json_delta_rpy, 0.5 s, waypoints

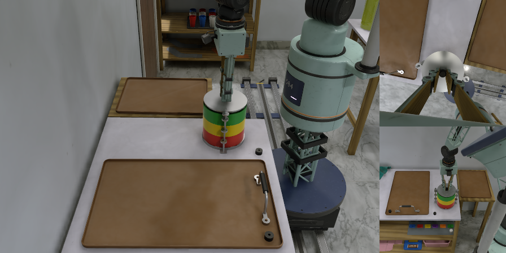R 544 156 188, 0 1 -100, -32 -95 -1, 22. Base. Camera 1088 1148 867, -31 -75 -59, -92 38 0

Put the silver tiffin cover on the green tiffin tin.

{"arm": {"position": {"x": 0.3, "y": 0.1, "z": -8.3}, "rotation": {"roll": 0.0, "pitch": -0.1, "yaw": 0.0}, "grip": 0.07}}
